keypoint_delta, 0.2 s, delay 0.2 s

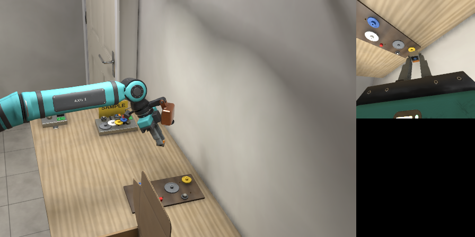R 0 822 1156, 50 86 -10, 19 0 98, 21. Base. Camera 988, 4 53 85, 100 -8 0

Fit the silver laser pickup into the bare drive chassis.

R408500582492500499492500456 B500500500
